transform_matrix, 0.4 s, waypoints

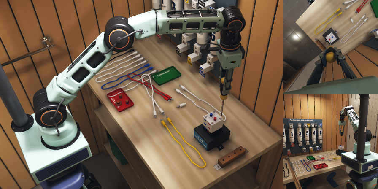R 618 -222 1169, 0 0 -100, 40 92 0, 28. Base. Camera -26 -881 2037, 30 65 -70, 86 -50 -9
matrix: -0.917 0.400 0.001 0.618 0.400 0.917 0.001 -0.222 0.000 0.001 -1.000 1.169; gripper: 0.028
base: 0.000 0.000 0.000

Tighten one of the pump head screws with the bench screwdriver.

matrix: -0.897 -0.441 -0.001 0.618 -0.441 0.897 0.001 -0.222 0.000 0.001 -1.000 1.165; gripper: 0.000
